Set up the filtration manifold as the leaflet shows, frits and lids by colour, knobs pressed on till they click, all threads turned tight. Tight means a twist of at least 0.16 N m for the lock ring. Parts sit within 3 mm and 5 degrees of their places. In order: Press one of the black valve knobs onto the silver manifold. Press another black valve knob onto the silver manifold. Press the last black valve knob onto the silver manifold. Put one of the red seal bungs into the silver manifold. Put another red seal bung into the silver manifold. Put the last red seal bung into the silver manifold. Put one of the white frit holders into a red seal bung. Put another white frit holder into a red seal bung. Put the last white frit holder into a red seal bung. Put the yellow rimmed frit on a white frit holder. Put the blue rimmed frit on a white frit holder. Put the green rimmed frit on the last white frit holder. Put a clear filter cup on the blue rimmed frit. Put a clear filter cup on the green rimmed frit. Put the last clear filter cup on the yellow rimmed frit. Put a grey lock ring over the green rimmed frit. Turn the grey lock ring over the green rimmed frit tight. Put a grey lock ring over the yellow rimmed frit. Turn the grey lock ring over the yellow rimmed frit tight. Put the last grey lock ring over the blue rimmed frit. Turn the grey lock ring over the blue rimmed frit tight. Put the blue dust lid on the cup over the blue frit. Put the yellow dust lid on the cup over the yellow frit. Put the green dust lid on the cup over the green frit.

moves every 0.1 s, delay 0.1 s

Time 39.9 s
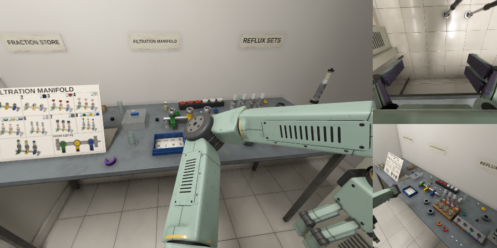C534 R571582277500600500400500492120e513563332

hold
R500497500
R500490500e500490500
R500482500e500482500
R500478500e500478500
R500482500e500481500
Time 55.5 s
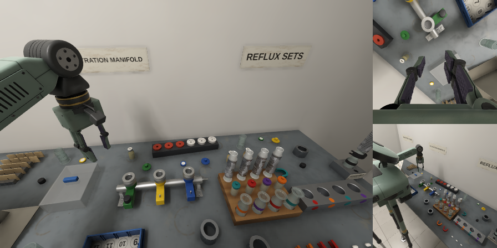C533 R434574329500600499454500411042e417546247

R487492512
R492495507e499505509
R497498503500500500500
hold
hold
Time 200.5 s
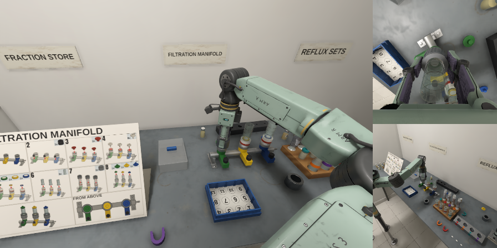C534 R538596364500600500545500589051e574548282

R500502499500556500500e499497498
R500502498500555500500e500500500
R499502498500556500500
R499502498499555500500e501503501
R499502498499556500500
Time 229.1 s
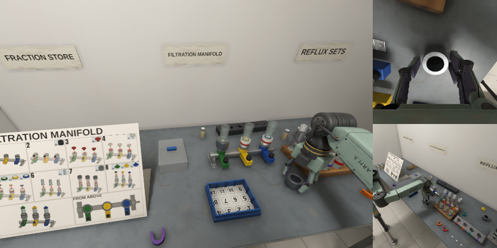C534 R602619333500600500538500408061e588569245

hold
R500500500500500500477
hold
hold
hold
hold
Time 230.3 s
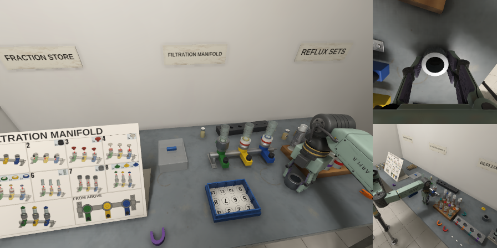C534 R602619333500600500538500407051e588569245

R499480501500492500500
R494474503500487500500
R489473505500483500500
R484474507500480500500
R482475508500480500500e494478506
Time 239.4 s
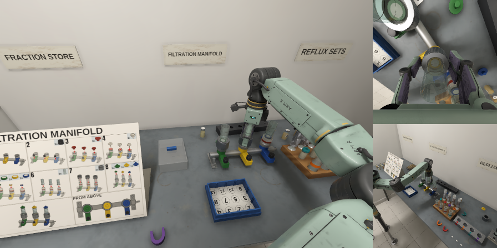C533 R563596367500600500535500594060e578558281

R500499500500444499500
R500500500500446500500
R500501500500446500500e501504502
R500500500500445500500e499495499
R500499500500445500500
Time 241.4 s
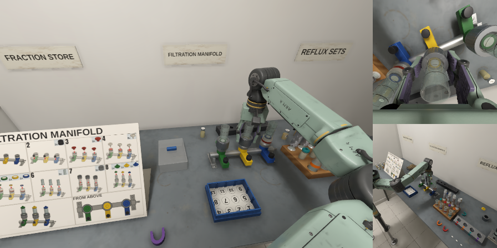C534 R563596367501600500407500536051e578558281

R500501500500555500500e497488496
R500501500500555501500
R500501500500555500500
R500500500501554500500
R500500500501555500500
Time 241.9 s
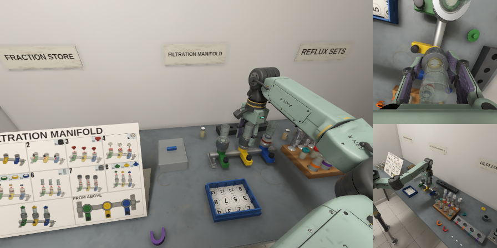C533 R563596367500600500475500597051e577552280

R500500500501554500500
R500500500501555500500
R500500500501556500500e499494497
R500500499500554500500e500498498
R500500499500555499500
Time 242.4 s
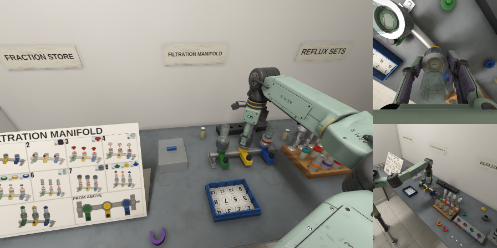C534 R563596367500600500567500575051e575548279

R500500499500554499500e500499499
R500500499500556499500e501503500
R500500499500555499500
R500500499500554499500e501501499
R500500499500554499500
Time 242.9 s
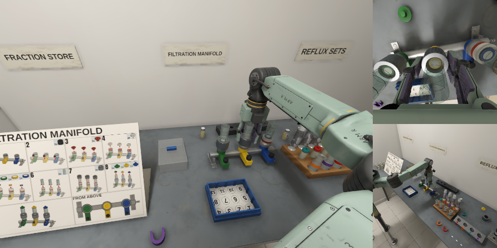C534 R563596367500600500599500485051e575547278

R500500499500555500500e499496499
R500500499500555500500e501503500
R500500499500555500500
R499500499500555500500e499498501
R499500499500554500500e501502501
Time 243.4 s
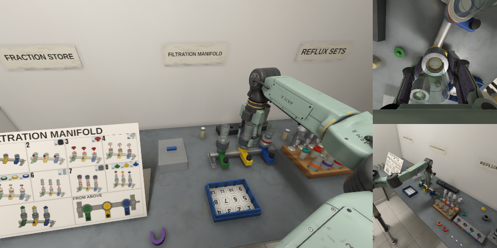C534 R563596367500600500543500410051e575547278

R499500499500556500500
R499500499500555500500e501502501
R499500499500555500500e501503501
R499500499500555500500
R499500500500551500500
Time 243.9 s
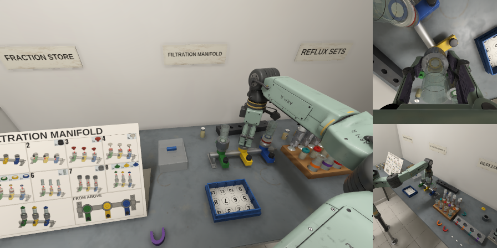C534 R563596367500600500449500414051e575548278

R499500500500534500500
hold
hold
hold
hold
R499500500500500500510
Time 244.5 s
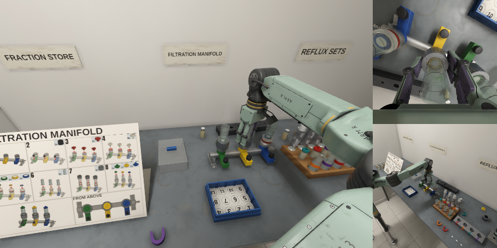C534 R563596367500600500414500448051e574545278

hold
hold
hold
R501500500500496500500
R501500500500478500500
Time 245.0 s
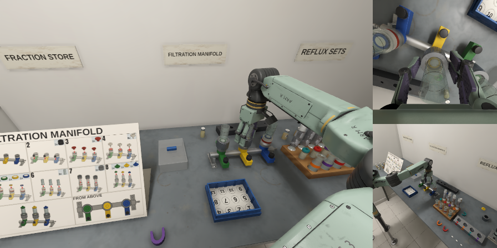C534 R563596367500600500415500448061e574545278

R500500500500458500500
R500500500500447500500
R500500500500446500500
R500500500500446500500
R500500500500445500500
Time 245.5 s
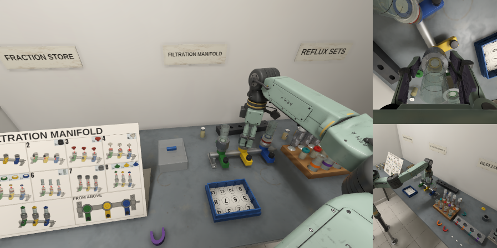C534 R563596367500600500475500403061e576549279

R500500500500444500500e504514504
R500500500499446500500
R500501500500445500500
R500500500500445500500
R500500500500444500500
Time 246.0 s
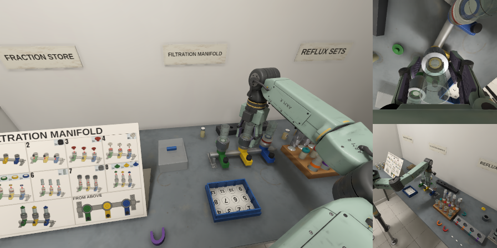C534 R563596367500600500567500426061e577555280

R500500500500445500500
R500501500500446500500e500498498
R500500500500445500500
R500499500500446499500
R500500500500445500500e501504500
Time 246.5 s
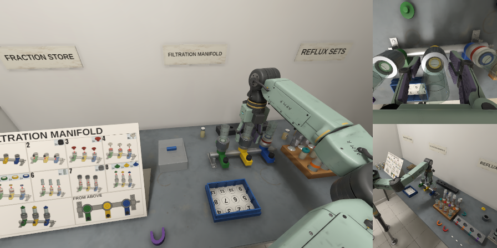C533 R563596367500600500599500515061e578557281

R500501500500445500500e499494498
R500500500500444500500
R500499500500445500500
R500500500500446500500e501504502
R500501500500446500500e499495499
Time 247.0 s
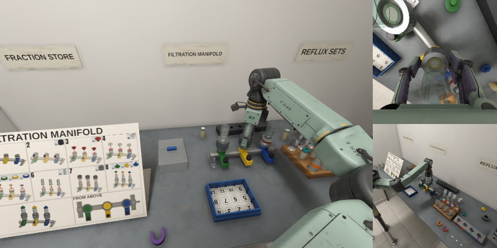C534 R563596367500600500543500590061e578558281

R500500500500445500500
R500500500500445500500
R500500500500445500500e501504500
R500500500500445499500e499495499
R500499500500444499500
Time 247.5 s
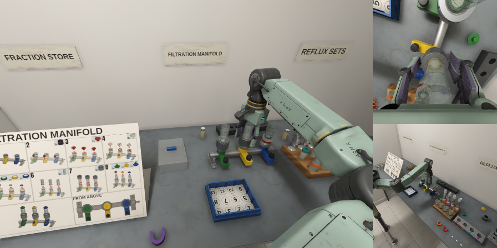C534 R563596367500600500449500586061e578558281

R500500500500445500500
R500501500499449500500
R500500500500467500500
R499500500500487500500
R500500500
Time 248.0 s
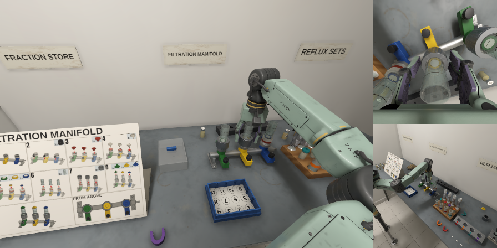C534 R563596367500600500403500525061e578560281

hold
hold
R500500500500501500477
hold
R500500500500500500500
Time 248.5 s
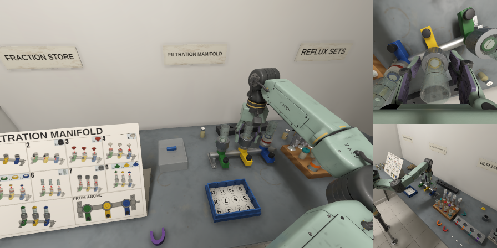C533 R563596367500600500403500525058e578560282

hold
hold
hold
R500500500500503500500
R500500500500522500500
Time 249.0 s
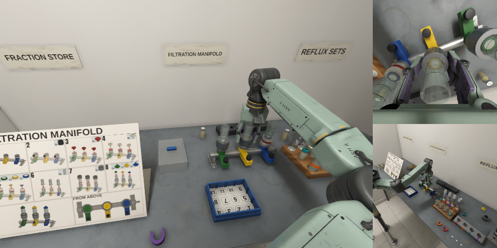C534 R563596367500600500403500525051e578560281

R500500500500542500500e498490497
R500500500500552500500
R500500500500554500500
R500500500500555500500
R500500500500555500500
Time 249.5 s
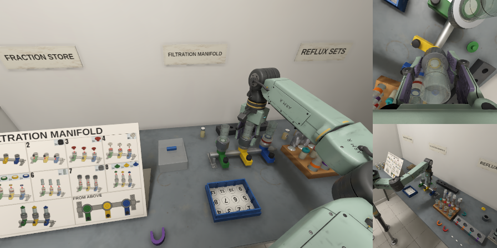C533 R563596367500600500448500585051e577556280

R500500500500555500500
R500500500500554500500
R500500500500555500500
R500500500500555500500
R500500500500554500500
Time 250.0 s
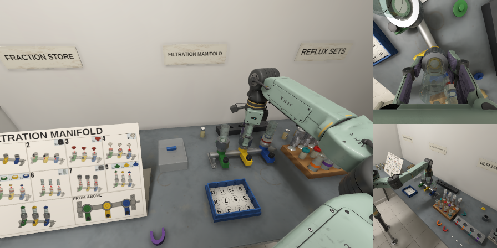C533 R563596367500600500543500590051e576551279

R500500499500554500500e498494498
R500500499500554500500e500499499
R500500499500556500500
R500500499500555500500e500499499
R500500499500556500500e501501500
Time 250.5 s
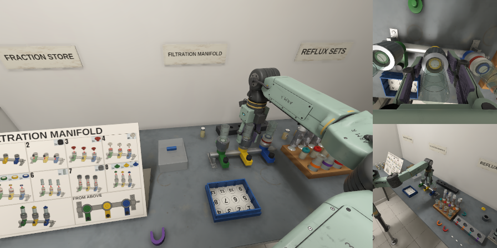C534 R563596367500600500599500515051e575547278

R500500499500554500500
R500500499500555500500e501502500
R500500499500555500500
R500500499500556500500e499498500
R500500499500556500500e501502501
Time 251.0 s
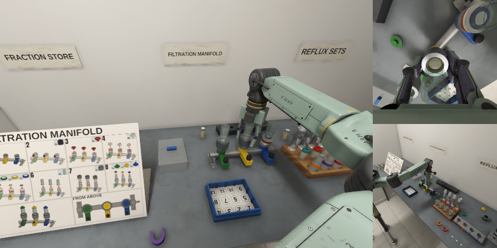C534 R563596367500600500567500426051e575547278

R500500499500554500500
R500500499500555500500e500499500
R500500499500555500500e502505501
R500500499500556500500
R499500499500555500500
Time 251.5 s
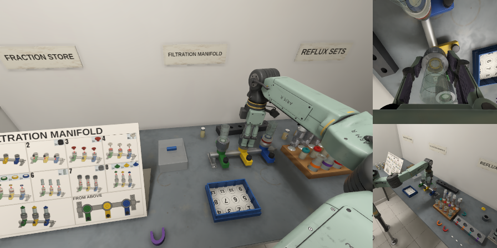C534 R563597367500600500477500403051e575548278

R499500499500555500500
R500500499500551500500e497493499
R500500500500533500500
R500500500500514500500
hold
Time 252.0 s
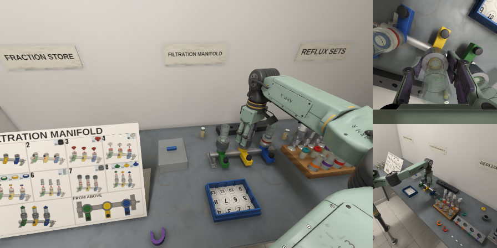C534 R563597367500600500415500448051e574544278

hold
hold
R499500500500500500510
R499500500500500500509
hold
hold
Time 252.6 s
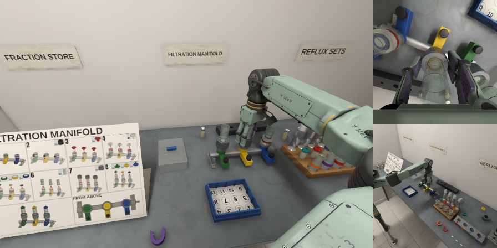C534 R563597367500600500414500449058e574544278

R501500500500496500500
R501500500500478500500
R500500500500458500500e506513502
R500500500500447500500
R500500500500445500500
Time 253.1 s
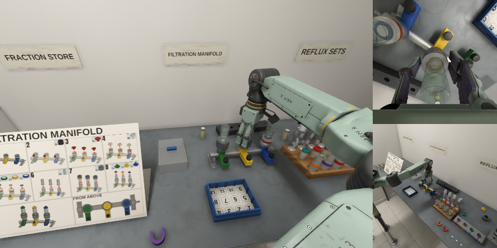C533 R563597367500600500433500426060e575547278

R500500500500445500500
R500500500500444500500
R500500500500445500500
R500500500500445500500
R500500500500446500500
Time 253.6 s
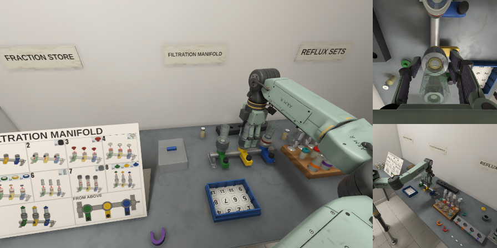C534 R563597367500600500525500403060e577553279

R500500500500446500500
R500501500500445500500
R500500500500444500500
R500500500500444499500e500502501
R500500500500446499500e499497499
